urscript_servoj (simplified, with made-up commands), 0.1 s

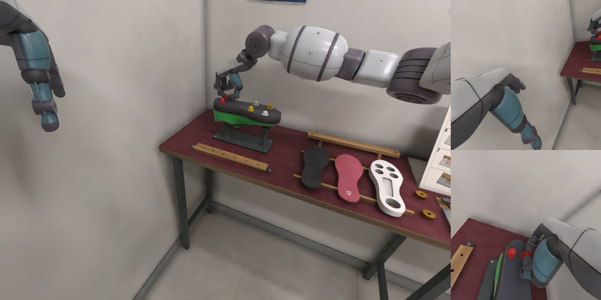R joints 61 43 -52 88 52 -62 18, 802 -248 159, -2 0 -100, 95 30 -2, 2, tips 23 41 133, 27 72 135, 9 56 79. L joints 34 30 -3 136 32 -115 26, 537 268 336, 0 0 -100, -100 0 0, 119, tips 21 13 152, 30 -130 154, 6 -130 154. Torso joints 553. Base. Camera 86 195 497, 69 -43 -58, -50 -86 4
right: servoj([1.0663, 0.7537, -0.9115, 1.5273, 0.9027, -1.0763, 0.3130])
right: rq_move(250)
right: set_thumb([0.023, 0.041, 0.133])
right: set_index([0.027, 0.072, 0.135])
right: set_middle([0.009, 0.056, 0.079])
left: servoj([0.5892, 0.5319, -0.0464, 2.3746, 0.5614, -2.0090, 0.4498])
left: rq_move(0)
left: set_thumb([0.021, 0.013, 0.152])
left: set_index([0.030, -0.130, 0.154])
left: set_middle([0.006, -0.130, 0.154])
set_torso([0.553])
set_base([0.000, 0.000, 0.0000])

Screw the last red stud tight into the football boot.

right: servoj([0.9550, 0.6395, -0.7554, 1.5900, 0.5165, -1.3320, 0.7400])
right: rq_move(255)
right: set_thumb([0.025, 0.046, 0.130])
right: set_index([0.028, 0.069, 0.133])
right: set_middle([0.009, 0.055, 0.080])
left: servoj([0.5854, 0.5328, -0.0457, 2.3717, 0.5609, -2.0051, 0.4478])
set_base([0.000, 0.000, -0.0002])
